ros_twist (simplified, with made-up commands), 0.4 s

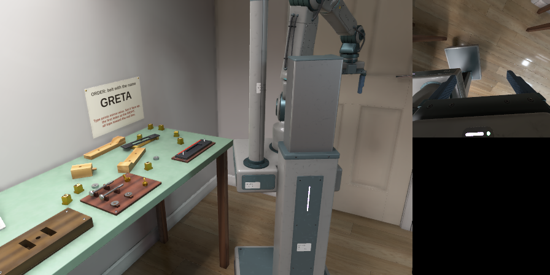R 236 -254 258, 0 0 -100, 0 -100 0, 110. Base. Camera -1033 267 545, 93 5 -35, 4 -100 -4

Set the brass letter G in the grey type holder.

twist: {linear: {x: 0.000, y: 0.000, z: 0.000}, angular: {x: 0.00, y: 0.00, z: 0.00}}
gripper: {position: 0.110}
cmd_vel: {linear: {x: 0.086, y: 0.011}, angular: {z: 0.649}}
